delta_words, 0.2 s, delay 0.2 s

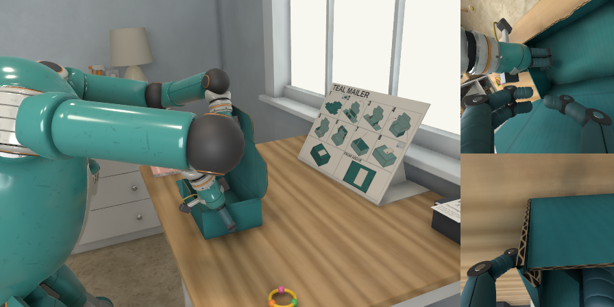R -33 508 843, 36 92 14, -33 -1 94, 8, tips 0 -12 128, 12 13 129, -12 12 129. L -24 374 901, 10 88 -46, 15 45 88, 14, tips 0 17 128, 12 -14 130, -12 -14 130. Base. Camera 524, -2 34 94, 100 7 0

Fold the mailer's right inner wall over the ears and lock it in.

R left 1 down 2 tipaway 0 close 8t500511496i500486490m500486489 L right 25 down 24 near 46 tipaway 4 cw 5 tipright 5 open 3t500501501i500497502m500497502 B500500500
